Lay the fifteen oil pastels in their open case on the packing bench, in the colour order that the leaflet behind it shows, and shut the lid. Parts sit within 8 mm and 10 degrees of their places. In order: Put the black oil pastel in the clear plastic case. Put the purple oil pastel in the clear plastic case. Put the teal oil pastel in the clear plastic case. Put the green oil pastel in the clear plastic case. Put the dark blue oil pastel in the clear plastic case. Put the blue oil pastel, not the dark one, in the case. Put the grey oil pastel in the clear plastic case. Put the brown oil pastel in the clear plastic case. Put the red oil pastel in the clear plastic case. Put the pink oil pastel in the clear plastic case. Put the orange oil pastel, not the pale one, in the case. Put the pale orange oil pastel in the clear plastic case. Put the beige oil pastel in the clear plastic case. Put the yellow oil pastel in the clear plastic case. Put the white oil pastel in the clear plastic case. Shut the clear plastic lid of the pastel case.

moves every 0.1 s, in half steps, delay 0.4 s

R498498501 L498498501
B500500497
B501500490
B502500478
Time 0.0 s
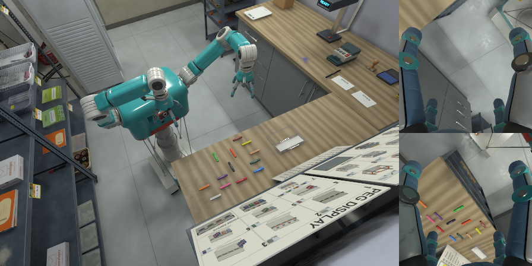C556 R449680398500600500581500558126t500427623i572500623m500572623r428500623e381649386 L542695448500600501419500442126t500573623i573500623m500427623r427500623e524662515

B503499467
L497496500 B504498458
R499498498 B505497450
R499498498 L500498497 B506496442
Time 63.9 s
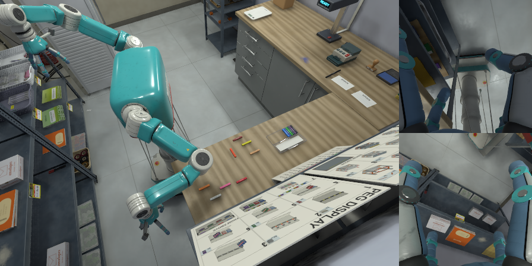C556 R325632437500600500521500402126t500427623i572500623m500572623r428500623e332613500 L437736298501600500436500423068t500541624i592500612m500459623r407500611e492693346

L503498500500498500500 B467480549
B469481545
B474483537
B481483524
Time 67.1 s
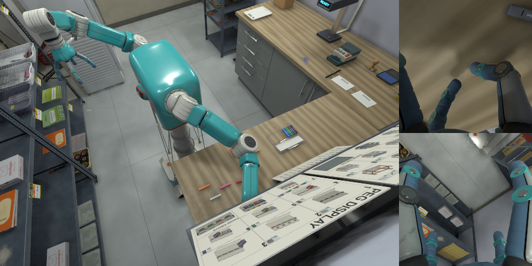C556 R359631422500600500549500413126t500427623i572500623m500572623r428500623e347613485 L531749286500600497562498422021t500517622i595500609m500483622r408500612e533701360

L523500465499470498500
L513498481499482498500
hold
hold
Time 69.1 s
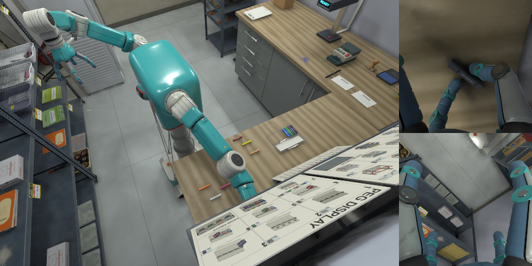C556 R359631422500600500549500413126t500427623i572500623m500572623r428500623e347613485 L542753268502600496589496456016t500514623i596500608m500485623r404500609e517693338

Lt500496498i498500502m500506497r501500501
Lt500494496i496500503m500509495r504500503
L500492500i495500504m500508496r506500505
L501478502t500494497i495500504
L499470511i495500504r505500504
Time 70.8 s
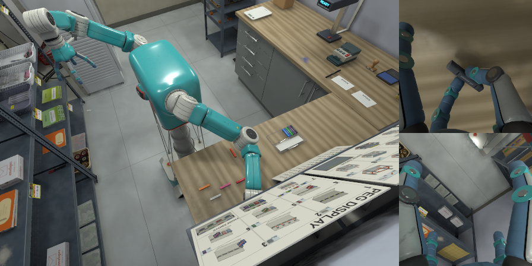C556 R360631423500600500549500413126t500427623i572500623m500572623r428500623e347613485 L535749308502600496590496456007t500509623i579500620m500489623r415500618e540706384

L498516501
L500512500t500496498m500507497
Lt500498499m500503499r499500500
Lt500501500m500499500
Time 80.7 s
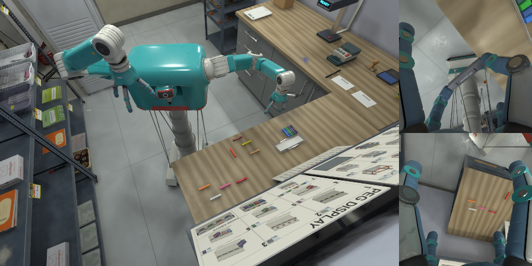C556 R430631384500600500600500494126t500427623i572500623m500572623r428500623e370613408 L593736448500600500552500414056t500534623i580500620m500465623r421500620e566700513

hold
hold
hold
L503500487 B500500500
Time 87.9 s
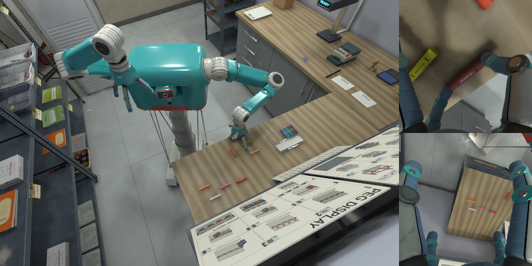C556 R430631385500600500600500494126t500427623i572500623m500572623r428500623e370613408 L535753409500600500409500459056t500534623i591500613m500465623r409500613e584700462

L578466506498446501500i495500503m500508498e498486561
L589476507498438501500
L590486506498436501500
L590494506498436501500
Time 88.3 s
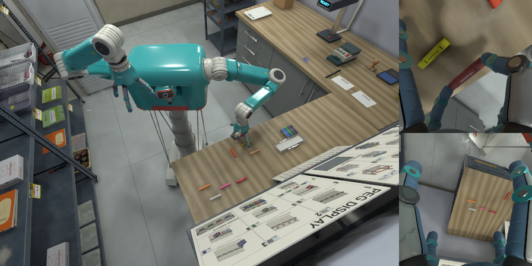C556 R430631385500600500600500494126t500427623i572500623m500572623r428500623e370613408 L540746409499600500415499448056t500535623i585500617m500465623r412500616e586694467

L592498508498436501500
L592502508497436500500
L590506506497436500500
L590508506497436500500
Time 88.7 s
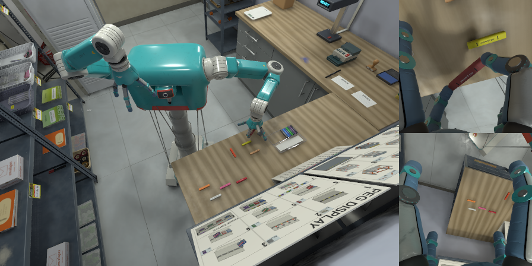C556 R430631385500600500600500494126t500427623i572500623m500572623r428500623e370613408 L559742410498600498447497415056t500535623i581500619m500465623r412500616e584695480

L590508506499438498500
L585508505499442498500
L575508506499446498500
L555506504499460498500
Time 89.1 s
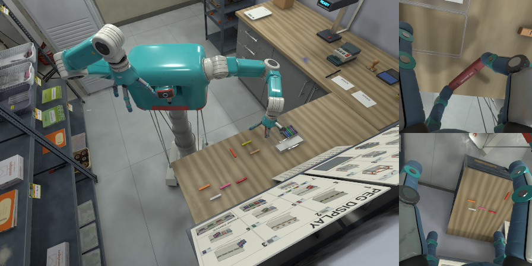C556 R430631385500600500600500494126t500427623i572500623m500572623r428500623e370613408 L579743410499600495493495400056t500535623i581500619m500465623r412500616e582697486

L533504502499476498500
L514500501499490498500
hold
hold
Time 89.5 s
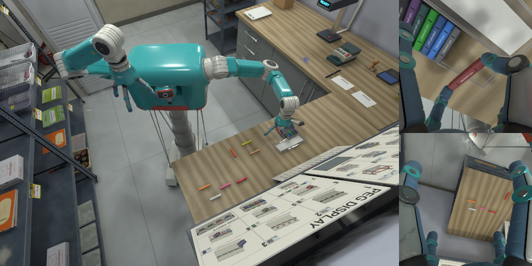C556 R430631385500600500600500494126t500427623i572500623m500572623r428500623e370613408 L596745411502600494534494406056t500535623i581500619m500465623r412500616e581699485

hold
L503512500
L504524502
L503526503
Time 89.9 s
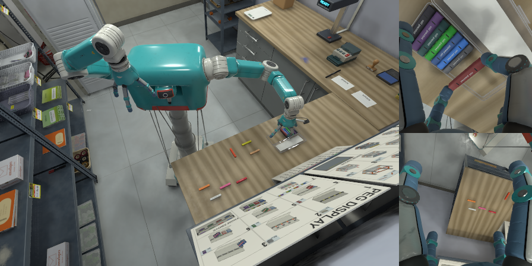C556 R430631385500600500600500494126t500427623i572500623m500572623r428500623e370613408 L599745411503600494541493409056t500535623i581500619m500465623r412500616e581699485

L501518502
L500510503
L501502504503500500500
L501502504507500502500
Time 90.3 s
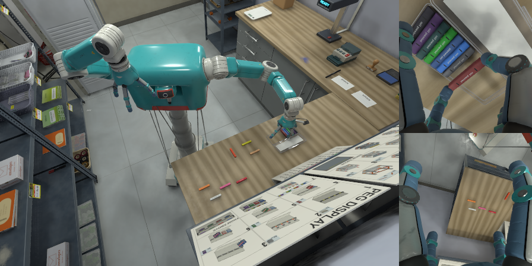C556 R430631385500600500600500494126t500427623i572500623m500572623r428500623e370613408 L600749411503600494541493409056t500535623i581500619m500465623r412500616e581700485

L500502500508500504500t500495499i499500500m500506499
L500500500505500503500t500498500m500502500
L500500500503500503500t500501500i501500500m500499500
Lt500502500i501500500m500498500
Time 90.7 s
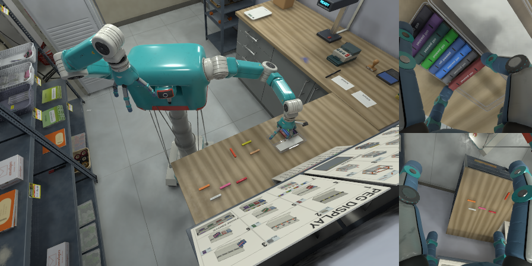C556 R430631385500600500600500494126t500427623i572500623m500572623r428500623e370613408 L600751412502600495541495409056t500535623i581500619m500466623r412500616e581700484

Lt500503500m500497500
Lt500503500
Li501500499r499500500
L500496500t500503500i508500495m500496500r496500497e499506498
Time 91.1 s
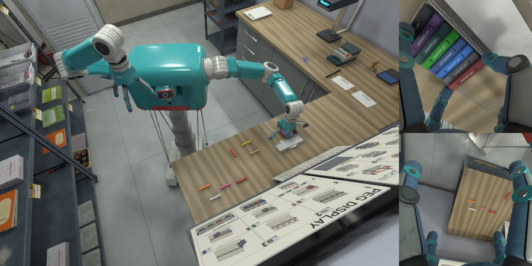C556 R430631385500600500600500494126t500427623i572500623m500572623r428500623e370613408 L600752412500600499541499409058t500536624i581500619m500464623r412500616e582700483

L500486500i510500493r493500495e500502497
L496474495500502500500i510500493e503494497
L482468481500512500500i508500494r494500495e507488486
L464466465500526500500i506500495r497500497e511488473
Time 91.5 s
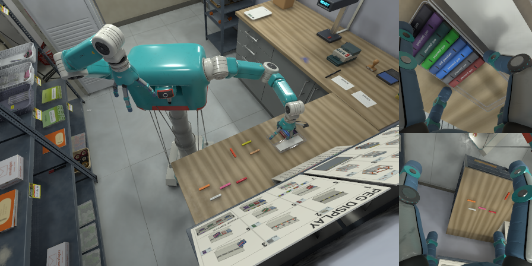C556 R430631385500600500600500494126t500427623i572500623m500572623r428500623e370613408 L600752412500600499541499409063t500539624i581500619m500462623r413500616e581700483

L440468440500542500500r497500497
L420472418500554500500i502500498r497500498
L411480407500560500500i503500497
L406488404500562500500e506496400
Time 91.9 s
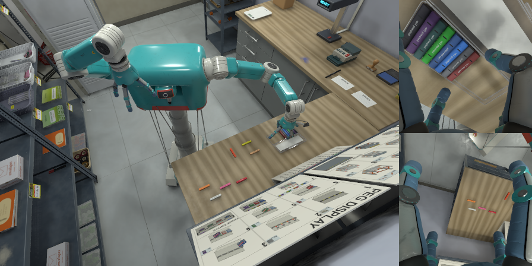C556 R430631385500600500600500494126t500427623i572500623m500572623r428500623e370613408 L596746408500600499532499405068t500541624i594500610m500459623r406500611e583698479

L406492404500564500500e496506394
L406496404498564501500i502500498r499500499e485514391
L404502405498564501500e473524388
L403506404498564501500e463522386
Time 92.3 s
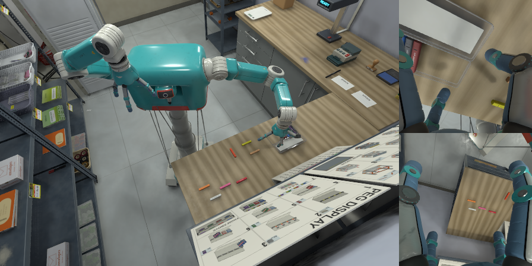C556 R430631385500600500600500494126t500427623i572500623m500572623r428500623e370613408 L580742392500600500495500400068t500541624i594500611m500459623r404500609e586696461

L403508404498564501500e460502385
L404508405498564501500i502500498e451502390
L412510412498560501500e441514403
L421510423498554501500
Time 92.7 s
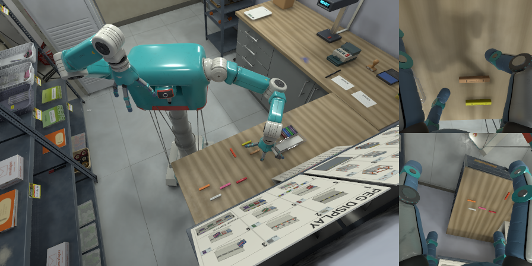C556 R430631385500600500600500494126t500427623i572500623m500572623r428500623e370613408 L560743371500600500450500414068t500541624i593500611m500459623r405500610e580700437

L441506445497540500500i502500498
L465502467497524500500
L483500486i502500498
L495498497500502500500i504500496
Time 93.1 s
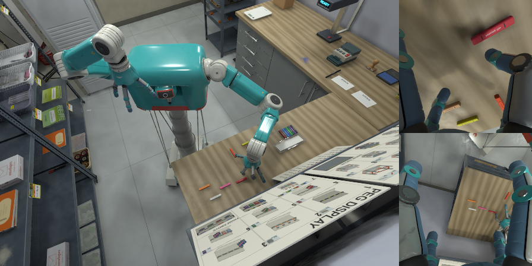C556 R430631385500600500600500494126t500427623i572500623m500572623r428500623e370613408 L540745351500600501416500445068t500541624i593500612m500459623r405500610e568701415

hold
hold
hold
hold
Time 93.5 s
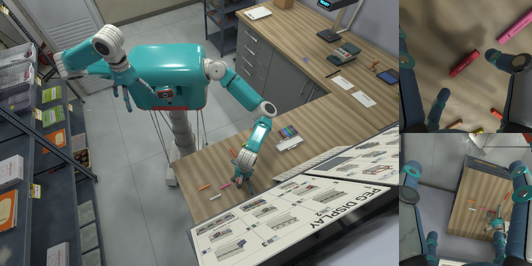C556 R430631385500600500600500494126t500427623i572500623m500572623r428500623e370613408 L533746345500600500409500459068t500541624i591500613m500459623r405500610e564701410

L503496503
hold
hold
L500498503
hold
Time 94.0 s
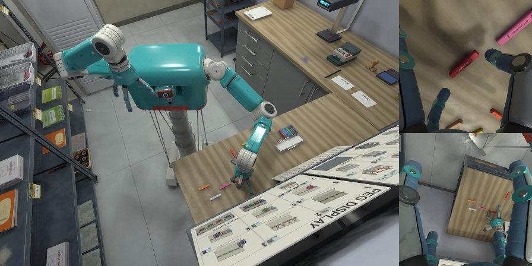C556 R430631385500600500600500494126t500427623i572500623m500572623r428500623e370613408 L533746345500600500409500459068t500541624i592500612m500459623r405500610e564701410

hold
L503510500
L504522502
L504530502
L503528500t500495499m500504500
L501518502m500505500
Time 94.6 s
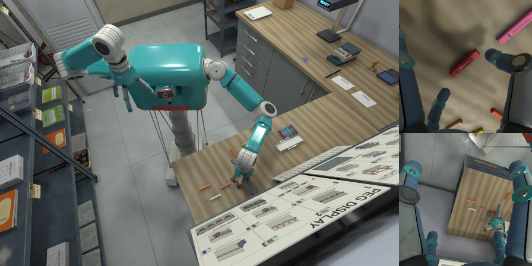C556 R430631385500600500600500494126t500427623i572500623m500572623r428500623e370613408 L533746345500600500409500459068t500541624i592500612m500459623r405500610e564701410

L500508503t500495500
L500502503t500496500m500505500
Lt500498500r499500499
Lt500494499i502500498m500509499r501500501
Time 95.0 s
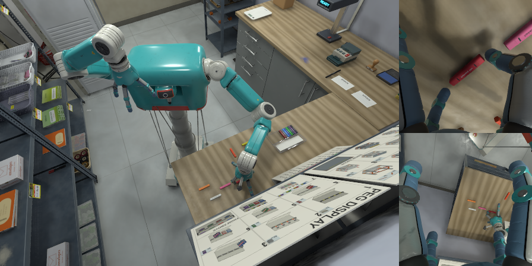C556 R430631385500600500600500494126t500427623i572500623m500572623r428500623e370613408 L534753345500600500409500459065t500539623i592500612m500461623r405500610e563704411

Li499500501m500508498r504500503
L500494500t500493498i497500502m500509498r505500504
L501484502i497500502m500509498r505500504
L504470505500498500500r505500504
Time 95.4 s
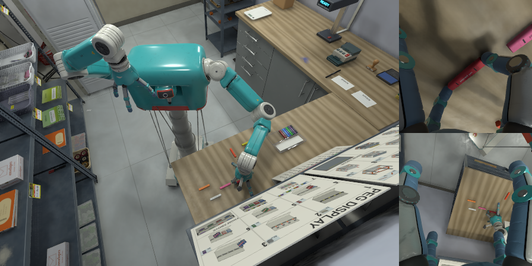C556 R430631385500600500600500494126t500427623i572500623m500572623r428500623e370613408 L534754345500600500409500459058t500535623i592500612m500464623r405500610e563704411

L517460520498488501500t500494499i495500503r505500503
L533458537498476501500i495500503r502500502
L558462561498460501500i495500503r501500501e550488560
L576466580500446503500i495500503r503500502e560486585
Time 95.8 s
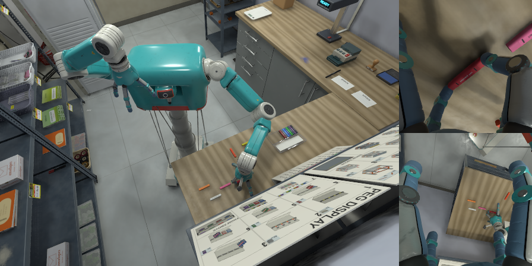C556 R430631385500600500600500494126t500427623i572500623m500572623r428500623e370613408 L535751345500600500409500459056t500534623i588500615m500465623r411500614e564703411

L586476592500438503500i496500502r502500501
L589484595498436501500i496500502r501500500
L589492595498436501500r501500500
L587498594498436501500r503500501e536470616
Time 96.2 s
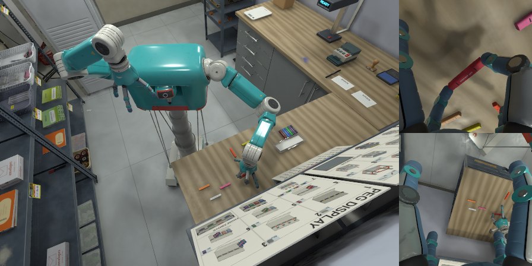C556 R430631385500600500600500494126t500427623i572500623m500572623r428500623e370613408 L544744354499600499420499439056t500534623i583500618m500465623r413500616e575699424

L590502594498436501500r504500502e523476613
L589506595498436501500r504500502e513482614
L590508597497436500500e502492612
L589510595499436498500e491506606
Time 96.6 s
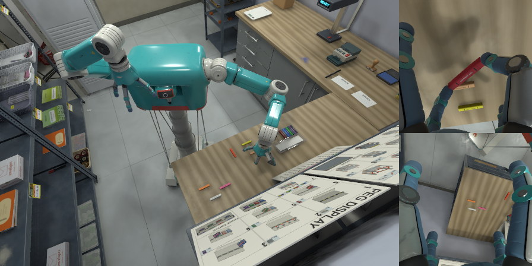C556 R430631385500600500600500494126t500427623i572500623m500572623r428500623e370613408 L563741374499600497457496410056t500534623i579500620m500465623r416500618e586692449

L586510592499440498500
L576510583500446500500
L554506559500460500500
L532502536502476499500
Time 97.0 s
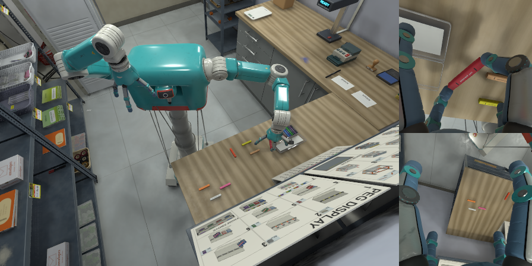C556 R430631385500600500600500494126t500427623i572500623m500572623r428500623e370613408 L584743397500600494510494401056t500534623i579500620m500465623r420500620e586690473

L514500517502490499500
L505500506
hold
hold
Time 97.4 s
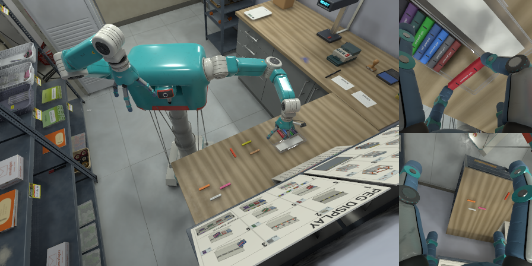C556 R430631385500600500600500494126t500427623i572500623m500572623r428500623e370613408 L596745409502600493538493408056t500534623i579500620m500465623r421500620e584692485

hold
hold
L499498498
L497498497
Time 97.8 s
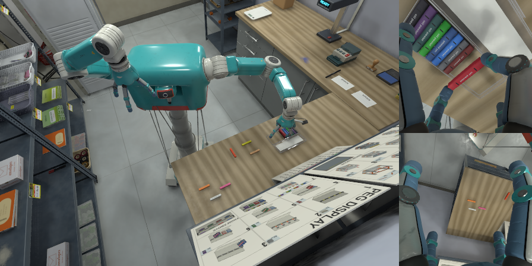C556 R430631385500600500600500494126t500427623i572500623m500572623r428500623e370613408 L597745411502600494541493409056t500534623i579500620m500465623r421500620e583692485

hold
hold
hold
L501512504499500498500
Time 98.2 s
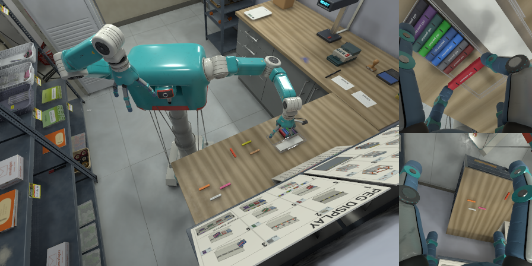C556 R430631385500600500600500494126t500427623i572500623m500572623r428500623e370613408 L597745410503600494540493409056t500534623i579500620m500465623r421500620e584692485

L501524504
L500526503
L501518502
L501510504
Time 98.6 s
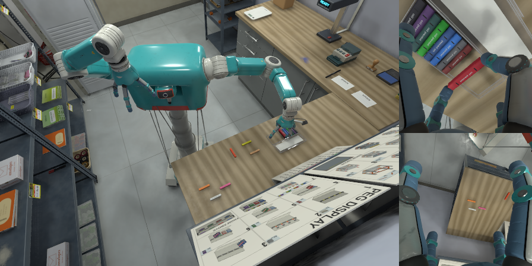C556 R430631385500600500600500494126t500427623i572500623m500572623r428500623e370613408 L597746410503600494540493409056t500534623i579500620m500465623r421500620e583693485

L499504506501498502500
L500502503505498503500
L501502502509500505500t500495499m500506499
L502500499508500504500t500498500m500502500
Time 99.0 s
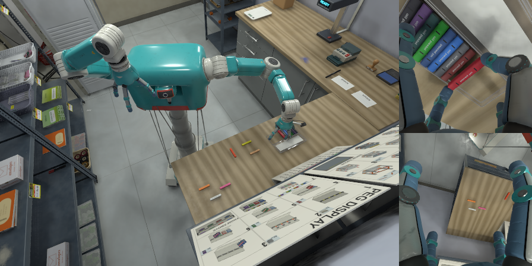C556 R430631385500600500600500494126t500427623i572500623m500572623r428500623e370613408 L597751410503600493540493409056t500534623i579500620m500465623r421500620e583694486

Lt500501500m500499500
Lt500502500m500498500
Lt500503500m500497500
hold
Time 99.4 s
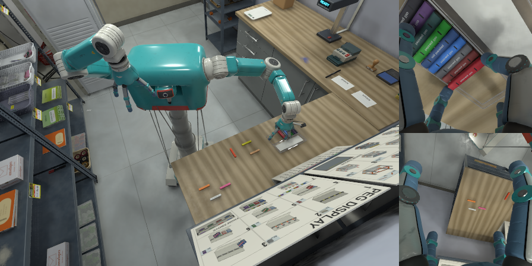C556 R430631385500600500600500494126t500427623i572500623m500572623r428500623e370613408 L597752411501600498541498409056t500535623i579500620m500465623r421500620e584694483

Lt500502500i504500498r496500498
L500496500t500503500i510500494m500497500r491500494
L500486500500502500500i511500493r489500493
L496474498i511500492r490500493
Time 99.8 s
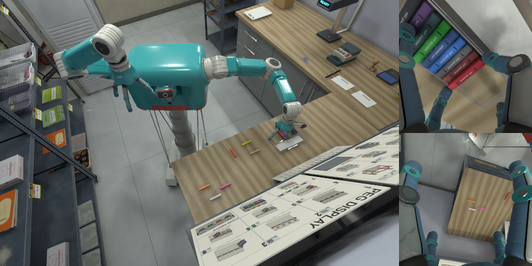C556 R430631385500600500600500494126t500427623i572500623m500572623r428500623e370613408 L597752411500600499541499409061t500537623i579500620m500463623r421500620e584694483

L481468487500510500500i509500493r493500495
L465466470500518500500m500499500r495500496
L442468449500530500500i504500497r496500497
L423472431500542500500
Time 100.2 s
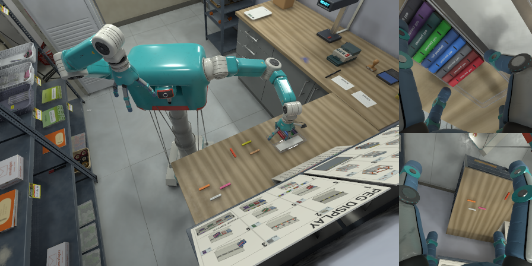C556 R430631385500600500600500494126t500427623i572500623m500572623r428500623e370613408 L597750411500600499540499409066t500540623i588500615m500460623r412500615e584693483

L411480423500548500500r497500498
L408486420500548500500e507498411
L408492420501548502500e499510405
L408496420500548503500e491518401
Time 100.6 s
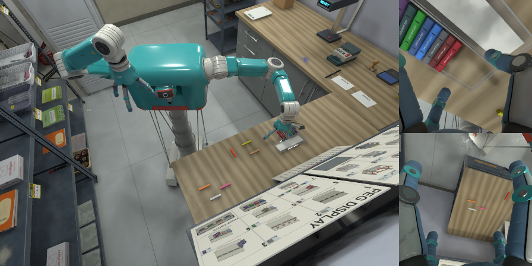C556 R430631385500600500600500494126t500427623i572500623m500572623r428500623e370613408 L585743400501600499520499402068t500540623i596500609m500459623r405500609e587689474

L408496420498550501500e481528399
L407498421498550501500e470538398
L407498421500548500500e460538395
L407498421500548500500e452536397
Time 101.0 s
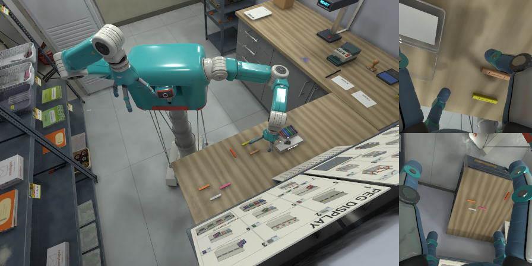C556 R430631385500600500600500494126t500427623i572500623m500572623r428500623e370613408 L568742386500600500488500401068t500540623i596500609m500459623r403500608e587690453

L407500421498550501500
L407504421498550501500
L407508421498548501500
L408510423498548501500
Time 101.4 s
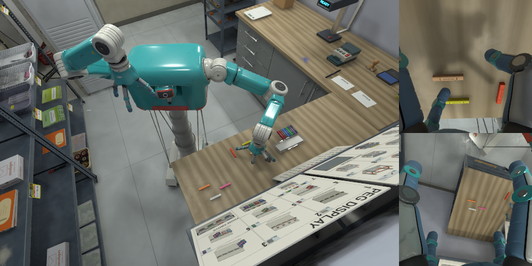C556 R430631385500600500600500494126t500427623i572500623m500572623r428500623e370613408 L548742368500600500453500412068t500540623i596500609m500459623r403500608e578698430

L412510427497546500500
L424508436499540498500
L445506455500530500500
L466504474498518501500
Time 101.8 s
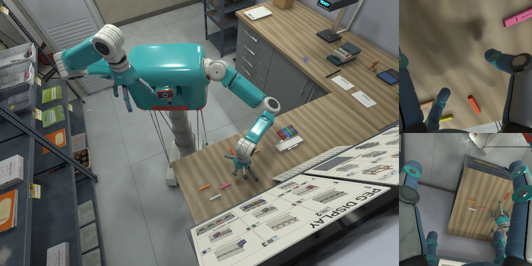C556 R430631385500600500600500494126t500427623i572500623m500572623r428500623e370613408 L525744349500600500421500438068t500540623i596500609m500459623r403500608e563702410

L485500489498508501500
hold
hold
hold
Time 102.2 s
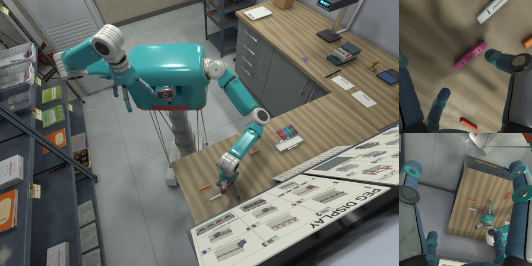C556 R429631384500600500600500494126t500427623i572500623m500572623r428500623e370613408 L513746339500600501410501457068t500540623i596500609m500459623r403500608e552701399

hold
hold
L501498504
hold
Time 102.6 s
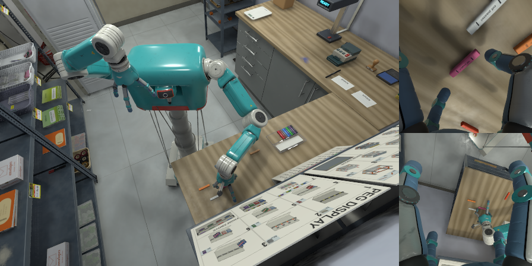C556 R430631385500600500600500494126t500427623i572500623m500572623r428500623e370613408 L512746338500600500409500459068t500540623i596500609m500459623r403500608e551701398

hold
L501496502
hold
L501498502
L500510500
L503522500
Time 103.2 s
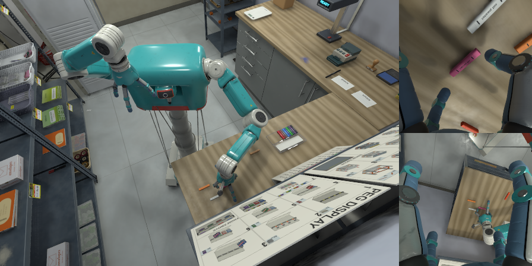C556 R430631385500600500600500494126t500427623i572500623m500572623r428500623e370613408 L513746338500600500409500459068t500540623i596500609m500459623r403500608e551701399

L501528502
L500526500t500496500m500504500
L500518500t500495500m500505500
L501510502t500495500
L500502503t500496500m500505500
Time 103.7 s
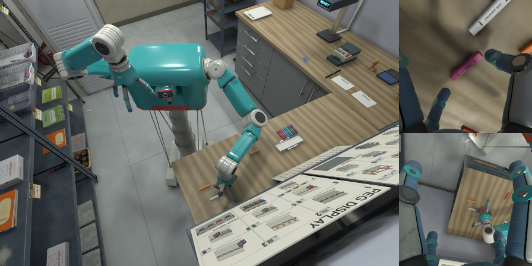C556 R430631385500600500600500494126t500427623i572500623m500572623r428500623e370613408 L513751338500600500409500459068t500540623i596500609m500459623r403500608e551702399

Lt500496499m500505499r501500501
Lt500493498i497500503m500509498r504500503
Li495500505r506500505
Lm500509498
